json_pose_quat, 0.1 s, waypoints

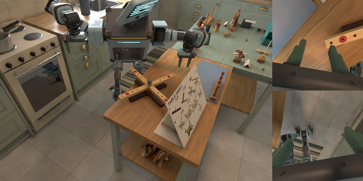R 385 -332 1066, 0 0 -100, 0 -100 0, 110. L 406 378 963, 0 0 -100, -4 -100 0, 49. Base. Camera 1442 -34 1661, -74 6 -67, 5 100 3
{"right": {"position": [0.385, -0.332, 1.066], "rotation": [0.000, -1.000, 0.000, -0.001], "gripper": 0.110}, "left": {"position": [0.406, 0.378, 0.963], "rotation": [0.002, 1.000, -0.021, 0.000], "gripper": 0.049}, "base": [0.000, 0.000, 0.000]}

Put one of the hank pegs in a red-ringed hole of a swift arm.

{"right": {"position": [0.386, -0.332, 1.066]}, "left": {"position": [0.442, 0.475, 0.969], "rotation": [-0.003, 0.995, 0.095, 0.000]}}
